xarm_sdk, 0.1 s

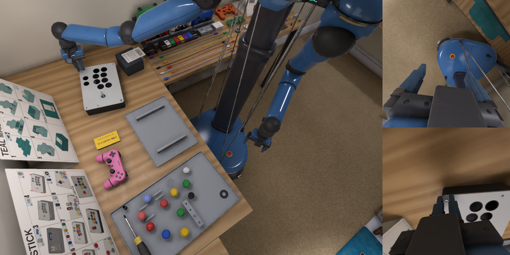R 293 -789 847, 0 0 -100, -79 62 0, 15. L 180 216 710, 0 0 -100, 0 -100 0, 94. Base. Camera 782 44 1734, -45 -15 -88, -45 89 8
right.set_servo_cartesian([293.1, -789.0, 847.2, -179.9, 0.1, -128.0])
right.set_gripper_position(135)
left.set_servo_cartesian([179.7, 216.1, 710.1, -180.0, 0.0, 0.0])
left.set_gripper_position(850)
base.move(0.0, 0.0, 0.0)

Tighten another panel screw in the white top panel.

right.set_servo_cartesian([293.1, -789.3, 846.8, -179.9, 0.1, -101.5])
base.move(0.1, 0.1, 0.0)
